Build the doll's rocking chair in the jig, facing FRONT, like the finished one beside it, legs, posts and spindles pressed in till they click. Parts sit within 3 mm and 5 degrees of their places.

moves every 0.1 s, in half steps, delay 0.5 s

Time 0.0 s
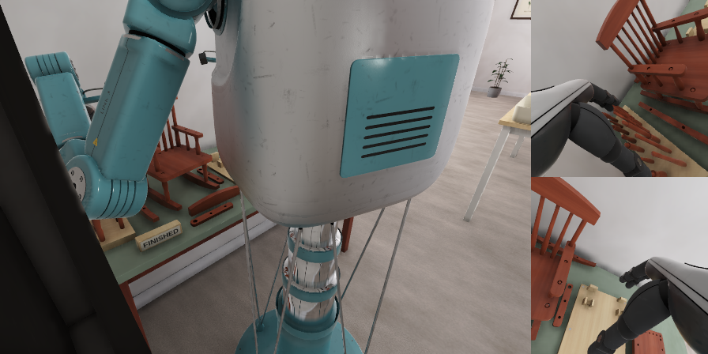C529 R465558478500600500460500592096t515488623i521606624m504606625e545506478 L395570415500600500539500408096t515512623i521394624m504394625e440555341

hold
B501498501
B502491504
B504482508
B506473512
B508465516
B509457520
B511451523
B513446525
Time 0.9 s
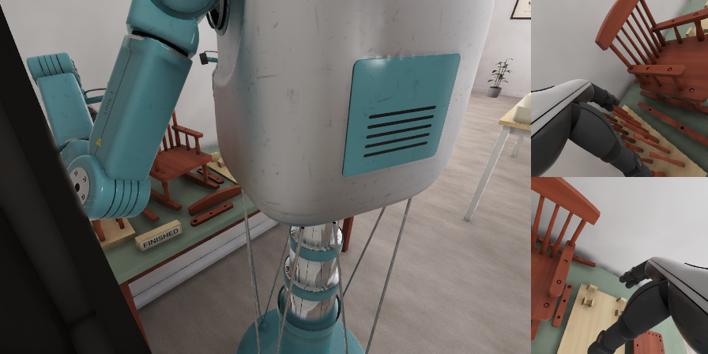C529 R466558479500600500460500592096t515488623i521606624m504606625e546506479 L396570415500600500540500408096t515512623i521394624m504394625e441555342

B514441527
B515438529
B516435530
B516434531
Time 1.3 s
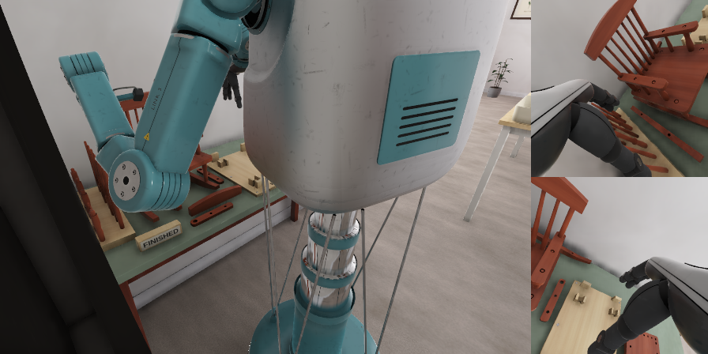C529 R475558485500600500455500589096t515488623i521606624m504606625e553506488 L408570418500600500545500411096t515512623i521394624m504394625e456555347

B515435531
B515436530
B515438528
B514442527
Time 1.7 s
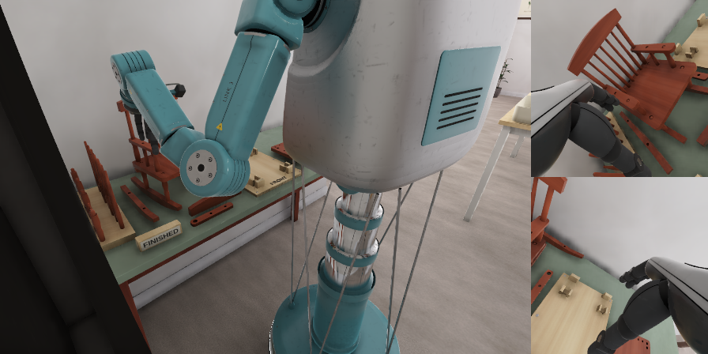C529 R487558497500600500447500585096t515488623i521606624m504606625e565506506 L427570424500600500552500415096t515512623i521394624m504394625e480555357

B512447525
B511453522
B509460519
B508467515
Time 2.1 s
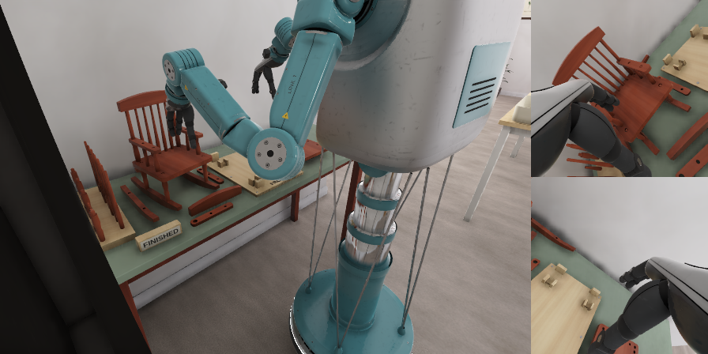C529 R500558511500600500440500580096t515488623i521606624m504606625e577506527 L447570433499600500560500420096t515512623i521394624m504394625e506555371

B506475511
B504483508
B501492504
hold
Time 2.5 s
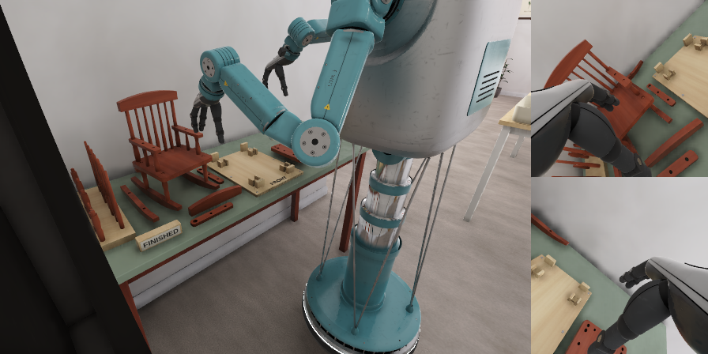C529 R509558523500600500434500575096t515488623i521606624m504606625e585506546 L462570441499600500566500425096t515512623i521394624m504394625e526555384

hold
hold
hold
hold
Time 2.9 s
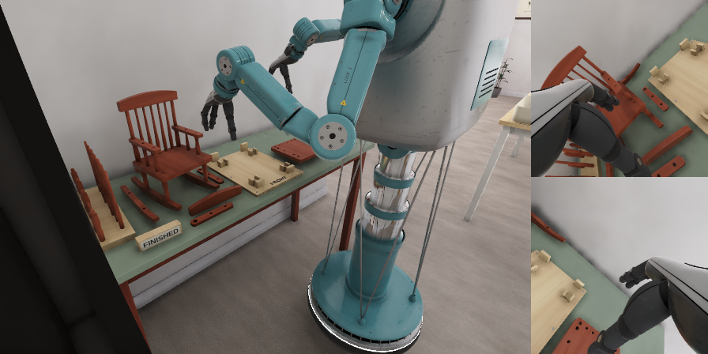C529 R513558529500600500431500573096t515488623i521606624m504606625e588506555 L468570445499600500568500427096t515512623i521394624m504394625e535555391

hold
R517526496493498493500t500501500i500499500m500499500 L491494489503490498500t500499500i500501500m500501500
R537554495485498484500t500506501i500494501m500493500 L483486480506480494500t500494501i500506501m500507500
R556574495480498480500t500511501i500489501m500488500 L476478475509472492500t500488501i500511501m500512500
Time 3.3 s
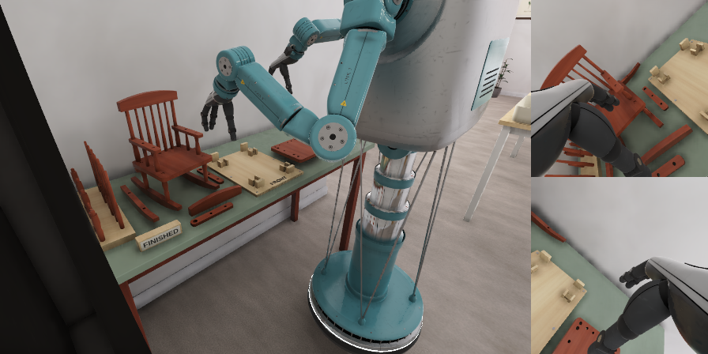C529 R513558528500600500431500573096t515488623i521606624m504606625e588506555 L468570445500600500568500427096t515512623i521394624m504394625e536555391

R569580496478496481500t500515501i500486501m500488500 L472474468511468491500t500485501i500514501m500512500
R580580498481496481500t500513500i500488500m500488500 L471474466512466492500t500487500i500512500m500512500
R585576502482498483500t500512500i500489500m500488500 L471474466512464492500t500488500i500511500m500512500
R590570506485498484500t500513500i500489500m500488500 L473476465512464492500t500487500i500511500m500512500
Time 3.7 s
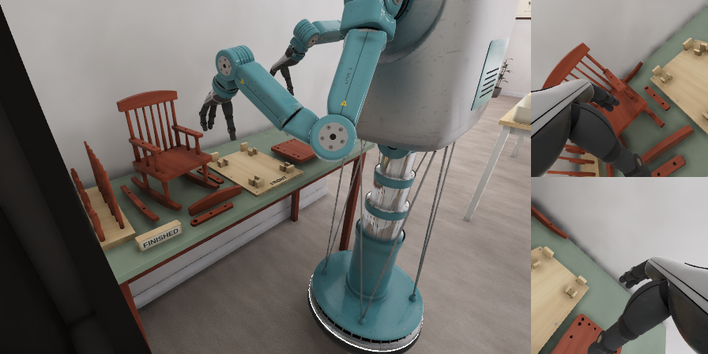C529 R515562528504600497431505572096t515489623i521604625m504606625e589507556 L467569443501600501572500430096t515511623i521396625m504394625e536555391

R593564511487498487500t500513500i500488500m500488500 L471476466513466494500t500487500i500511500m500512500
R597558513491498489500t500511500i500488500m500488500e576530529 L471476466514466496500t500489500i500512500m500512500
R600554514492498491500t500509500i500493500m500489500 L473476465514466496500t500499500i500501500m500504500
R601552513492498491500t500502500i500494500m500495500 L473474465512466497500t500491499i500507499m500503499
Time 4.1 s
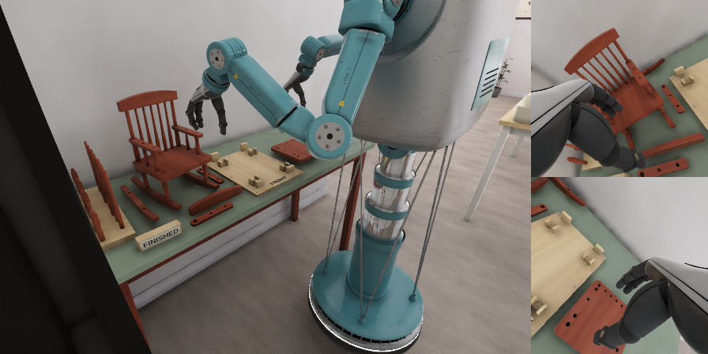C529 R531578526517597483431524569069t515505624i521588626m504590625e597515560 L462564437506599510586500449069t515495624i521412626m504410625e533555393

R601550513492498491500t500502500m500496500 L473474465513466499500t500501500i500503500m500502500
R601548513492498491500t500502499i500497499 L473476465513464499500t500497500i500505500m500505500
R603548512492500491500t501514497i500491498m500495499 L474478467513466499500t501489498i500507499m500504500
R605546511492500491500t500501500i500499500m500499500 L476478470512470500500t502472492i499517495m500509497
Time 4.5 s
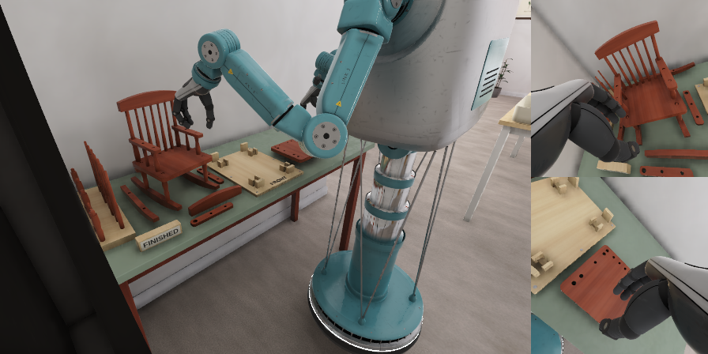C529 R551591528526593475433536565040t515519624i521574626m504575625e611522567 L455559430506597522596500472040t515481624i521426626m504425625e530555395

R605544511492498491500t500508499i500495499m500497499 L482482476510474501500t500498500i500502500m500501500
R604544509493498493500t499495501i500504501m500502500 L489490486506484501500t499510502i500493502m500498501
R604544506493500493500
R603546505495500492500
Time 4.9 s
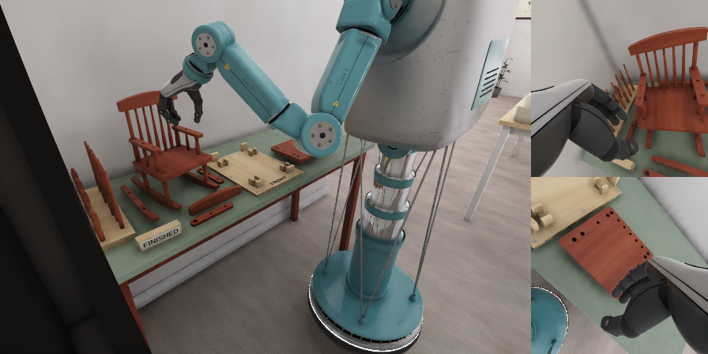C529 R573601531532590470435544562031t515523624i521569625m504569625e629525571 L450554423501594533600500497034t515478624i521429625m504429625e528555397

R602550503495498492500
R600556500493498493500 L500500500
R599560498493498493500
R596564493493500493500
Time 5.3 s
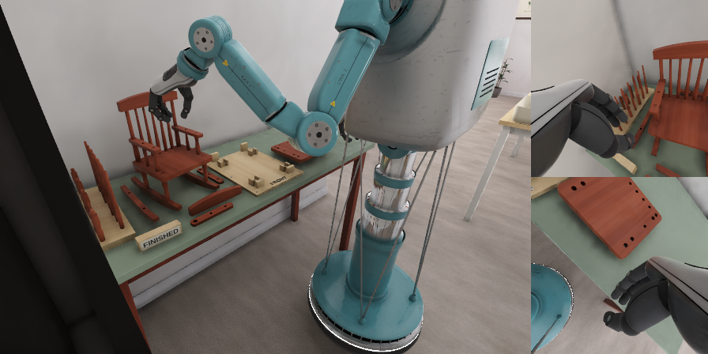C529 R595611532537586465437551559024t515528624i521566625m504568625e646525573 L446550420496592539599499512026t515472624i521432625m504430625e526554398

R591568489495500492500
R585574483496498493500
R580578479494498494500
R572584475494500494500
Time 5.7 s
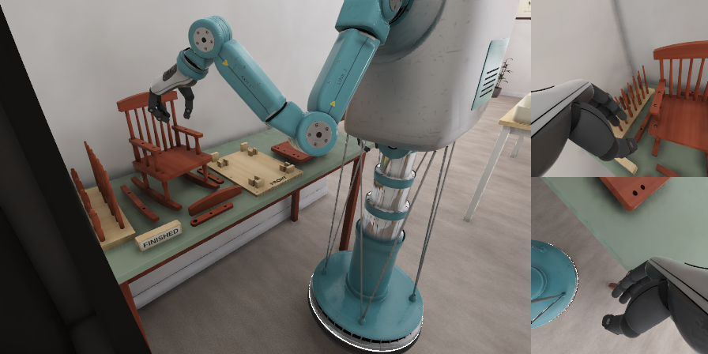C529 R617622532542582461439557555029t515524624i521569625m504569625e660525571 L446550420496592538599500512032t515477624i521430626m504429625e526554398

R565590472497500495500
R556594469498500497500
R547596465499500498500
R540598462
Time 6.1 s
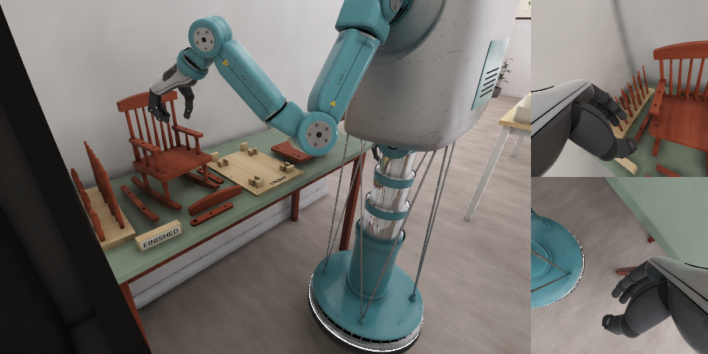C529 R636637529547578458442563552030t515524624i521569625m504569625e667528567 L446550420496592538599500512032t515477624i521430626m504429625e526554398

R534596461500500500500
R526584467
R516566473
R509536485
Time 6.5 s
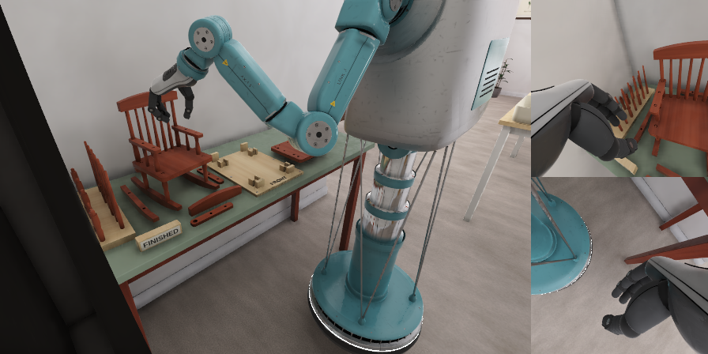C529 R649656523549575456444566550030t515524624i521569625m504569625e666539559 L446550420496592538599500512032t515477624i521430626m504429625e526554398

R502512496
hold
hold
hold
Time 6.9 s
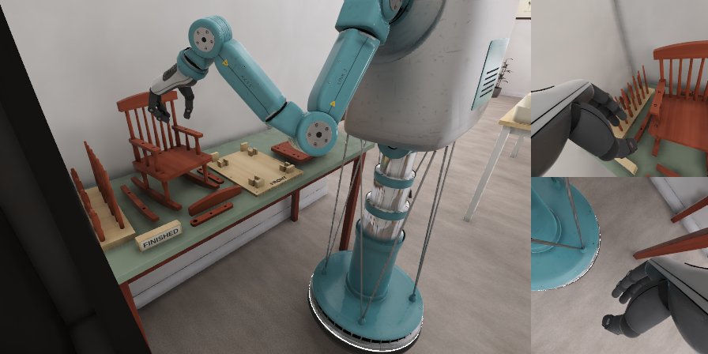C529 R656675515550574455444567549030t515524624i521569625m504569625e660553544 L446550420496592538599500512032t515477624i521430626m504429625e526554398

R501502502 L500502500
R503510501499500498500e497510502 L500510500e500512504
R502520499e498520504 L500520500e499522503
R499530498e502530503 L500530500e498532501
R500536500e506538501 L500536500e499538498
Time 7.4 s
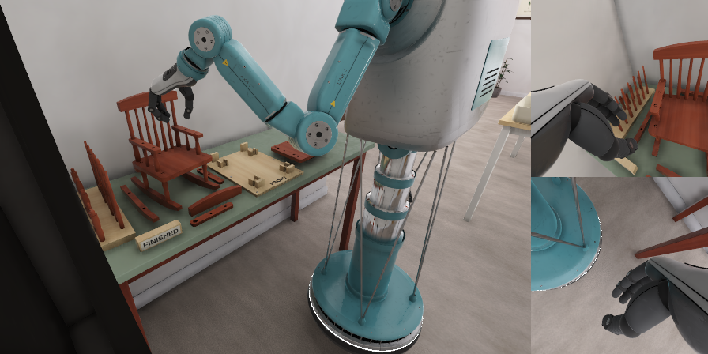C529 R656678514549575455444567550030t515524624i521569625m504569625e658556539 L446550420496592538599500512032t515477624i521430626m504429625e526554398

R502546499e502544496 L500546500e502544499
R502554499e495552492 L498554501e506546501
R500552500e496550493 L500552500e504546502
R500544500e502544499 L500546500e501544502
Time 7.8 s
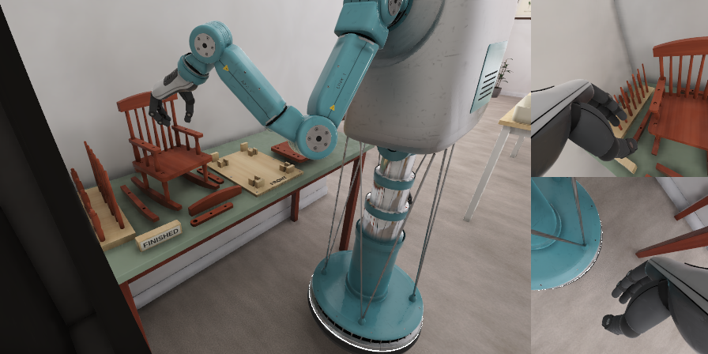C529 R656681514550574455445567549030t515524624i521569625m504569625e658558539 L446553420496592538599500512032t515477624i521430626m504429625e526557399

R500542500e503542501 L500542500e500542500
R499542498e504544500 L500542500e500542500
R499544498e507544496 L500544500e500542500
R499542498e511542495 L500542500e498542501
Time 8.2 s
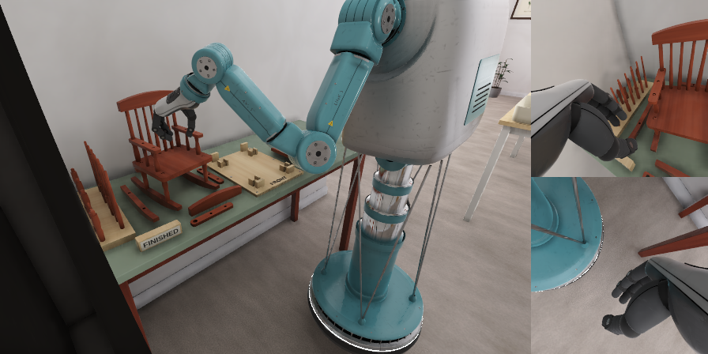C529 R657691513550574455445567549030t515524624i521569625m504569625e658568538 L446564420496592538599500512032t515477624i521430626m504429625e526566399

R500540500e515540497 L500540500e496542500
R502540499e517542494 L500542500e497542499
R500544500e516544485 L500544500e498542501
R499542498e516544485 L500542500e498542501
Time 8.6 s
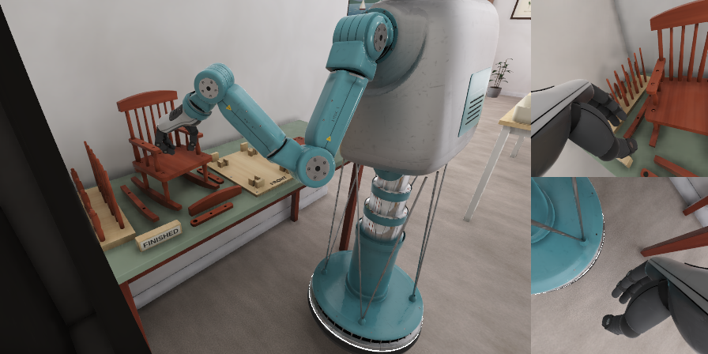C529 R657700513550574455445567549030t515524624i521569625m504569625e658577538 L446573420495592538599500512032t515477624i521430626m504429625e526575399

R500542500e517544482 L499542503e498542501
R501544502e516544477 L500544500e498542501
R500544500e515544471 L500544500e498542501
R497542499e514544470 L500542500e498540501
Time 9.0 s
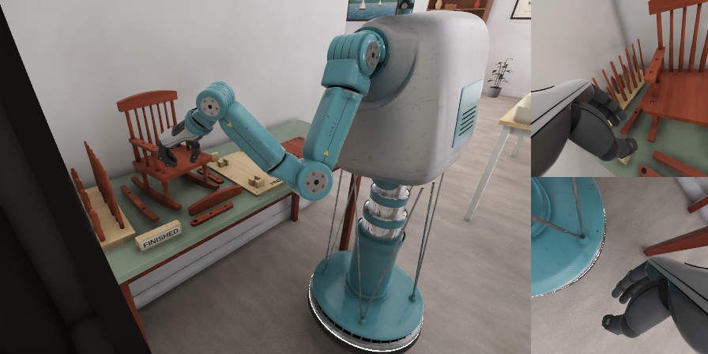C529 R657709513550574455445567549030t515524624i521569625m504569625e661586537 L446582419496592538599500512032t515477624i521430626m504429625e526584399

R498540501e513542465 L500540500e497540499
R498542501e511544457 L500540500e500540500
R498542501e505544449 L500540500e500540500
R499542503e500544445 L500542500e500540500
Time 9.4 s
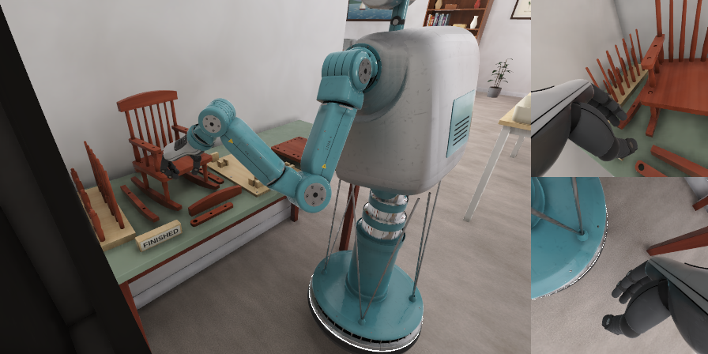C529 R657718513550574455445567549030t515524624i521569625m504569625e664595533 L446591420496592538599500512032t515477624i521430626m504429625e526593400

R505540504e496542450 L502540499e500540500
R505538504e494540461 L502538499e499538498
R502534503e501536476 L500532500e497534495
R498526501e504528483 L499522498e494528494
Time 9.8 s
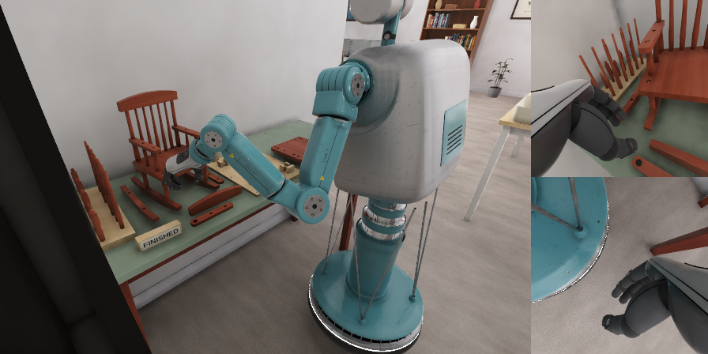C529 R656727513550574455445567549030t515524624i521569625m504569625e666604526 L446600420495592538599500512032t515477624i521430626m504429625e527602400

R498514501e501516487 L500510500e497516495
Re497506492 Le502504496
hold
R500502500
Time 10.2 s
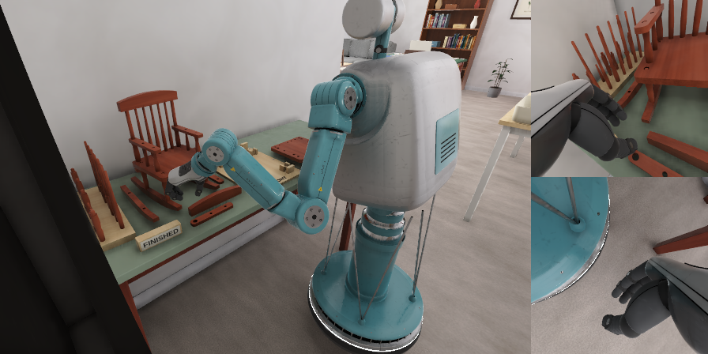C529 R657735514550574455445567549030t515524624i521569625m504569625e666613516 L446608420496592538599500512032t515477624i521430626m504429625e527610400

hold
hold
L490502485504490502500
L479502471508480502500
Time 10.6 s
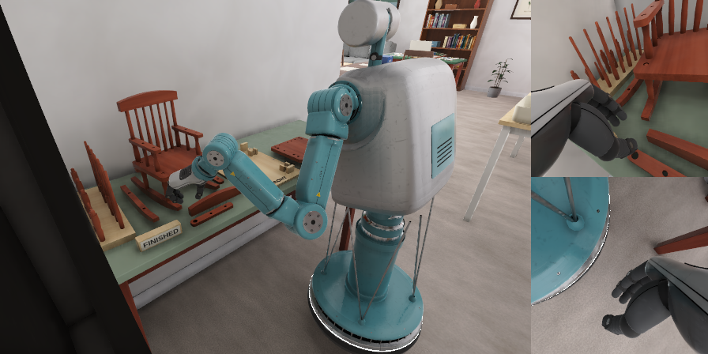C529 R657738514550574455445567549030t515524624i521569625m504569625e666617514 L446610420495592538599500512032t515477624i521430626m504429625e526614398

L461504461511472502500
L446506461512470504500
L439510473512466504500
L435512492513466506500
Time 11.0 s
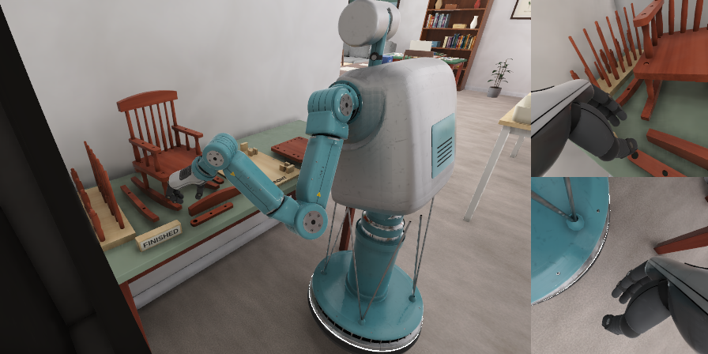C529 R656738514550574455445567549030t515524624i521569625m504569625e666617514 L446610419495592538599500513032t515477624i521430626m504429625e526614398

L428516518512466507500
L421518537510466508500
L419514552510468508500
L425508561510470508500
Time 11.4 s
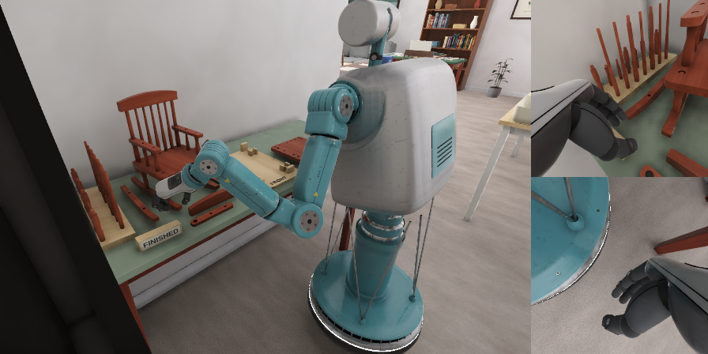C529 R656738514550574455445567549030t515524624i521569625m504569625e666617514 L436611412485588544595500533032t515477624i521430626m504429625e524614400

L440500555508472509500
L460494545505478508500
L479494526503488505500
L492498510
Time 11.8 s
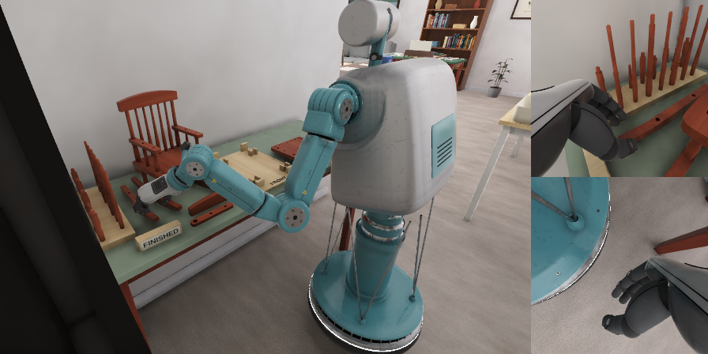C529 R656738514550574455445567549030t515524624i521569625m504569625e666617514 L420614416470583546584500554032t515477624i521430626m504429625e516615408

hold
hold
hold
L500520500
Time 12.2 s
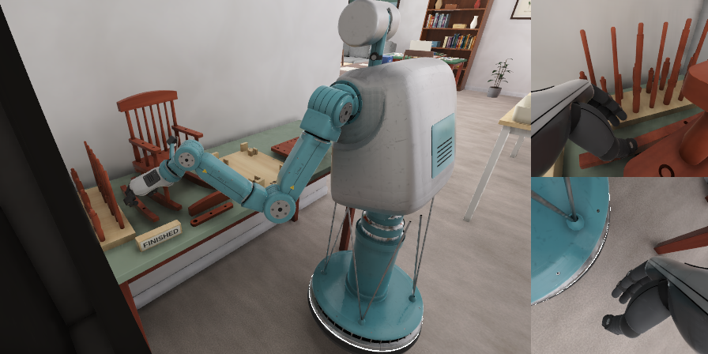C529 R656738514550574455445567549030t515524624i521569625m504569625e666617514 L409613427458579545573500568032t515477624i521430626m504429625e509616420

L501540502
L499550503
L498550501
L500548500
L500546500
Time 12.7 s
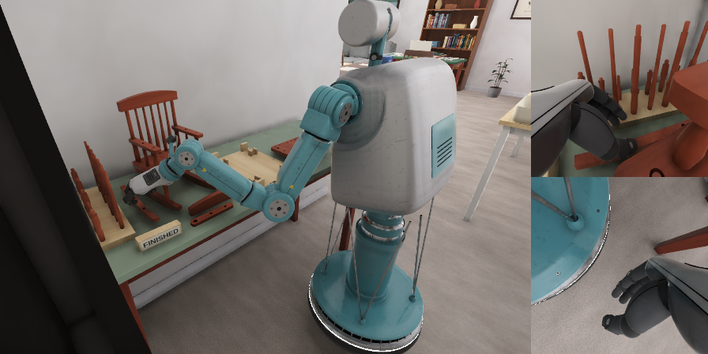C529 R656738514550574455445567549030t515524624i521569625m504569625e666617514 L408613427457579545573500569032t515477624i521430626m504429625e508616421

L500528500
hold
hold
Lt500497500i500504500m500503500
